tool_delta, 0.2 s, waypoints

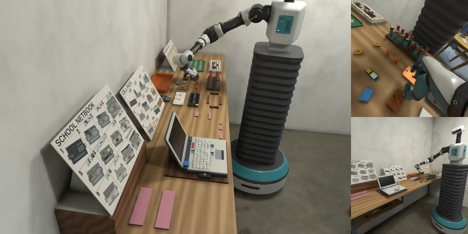R 134 747 1831, -4 97 24, 99 0 17, 22, tips 16 21 107, 17 72 108, 7 43 74, -10 40 66, -22 39 59. Base. Camera 810, 2 50 87, 100 -3 0

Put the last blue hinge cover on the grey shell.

R500500500500500500501t500500501i500500500m500500500r500500500l500500500 B478482514
